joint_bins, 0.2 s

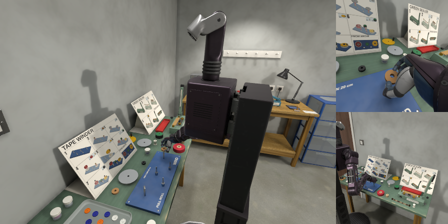R joints -28 27 -20 130 -15 -58 84, 323 -138 84, 27 40 -88, 82 -57 0, 19, tips 14 17 91, 14 60 92, 5 38 55, -9 35 48, -19 34 44. Torso joints 792. Base. Camera -87 598 686, 43 -82 -38, -89 -46 1

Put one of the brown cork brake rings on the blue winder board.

127 128 128 125 127 131 129 12 128 128 128 128 128 128 128 128 128 128 128 128 128 128 128 128 128 128 128
